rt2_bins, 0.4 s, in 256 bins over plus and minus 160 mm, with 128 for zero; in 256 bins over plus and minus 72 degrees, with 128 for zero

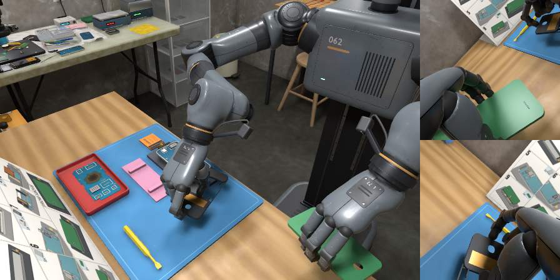R 643 -98 854, -1 7 -100, 100 8 0, 30, tips 17 15 109, 27 78 110, 6 44 67, -13 41 60. L 570 165 911, -1 1 -100, -94 34 1, 68, tips 17 -6 124, 28 -90 125, 6 -90 124, -16 -90 121. Camera 933 226 1355, -58 -54 -61, -67 74 -1

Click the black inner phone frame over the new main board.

0 87 90 129 128 129 194 215 128 130 128 128 126 127 128 128 127 128 129 126 128 128 128 128 128 128 117 128 128 128 128 128 128 128 128 128 128 128 128
